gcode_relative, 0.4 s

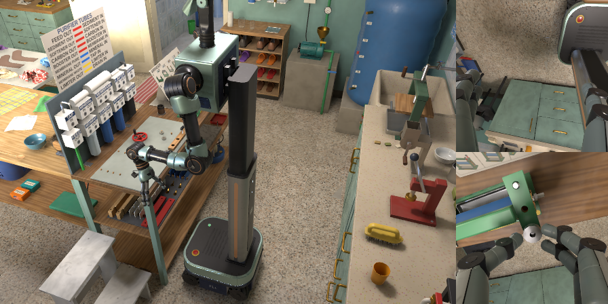R 401 -716 238, 0 0 -100, -18 -98 0, 23, tips 0 -20 145, 12 20 146, -12 19 146. L 224 311 77, -36 17 -92, -5 -99 -16, 126, tips 0 75 145, 12 -74 147, -12 -74 147. Base. Camera -515 1336 1293, 26 -74 -62, -94 -33 -1

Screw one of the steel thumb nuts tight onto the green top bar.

T1 G91 G1 X-2.3 Y-0.5 Z0.1 A0.1 B0.1 C49.1 S23.1
